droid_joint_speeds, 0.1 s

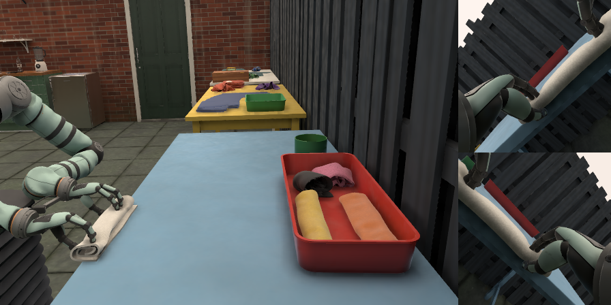R joints 41 37 -81 132 2 -125 130, 399 -78 13, 62 -1 -78, 78 -1 62, 26, tips 13 23 105, 17 58 106, 4 66 105. L joints 39 40 -79 134 -3 -120 126, 399 91 12, 63 0 -78, -78 0 -63, 27, tips 13 -23 105, 18 -59 106, 4 -66 105. Torso joints 190. Base. Camera 764 -780 425, -5 96 -29, 100 4 -4

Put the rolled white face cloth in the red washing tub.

[0.02, 0.00, 0.03, 0.00, 0.03, 0.02, -0.02, 0.88, 0.000, 0.008, -0.009, 0.000, -0.023, -0.008, 0.000, 0.000, 0.000, 0.01, -0.01, 0.03, 0.00, 0.02, 0.00, -0.02, 0.89, 0.000, -0.011, 0.000, 0.001, 0.022, -0.008, 0.000, 0.000, 0.000, 0.000, 0.000, 0.000, 0.00]
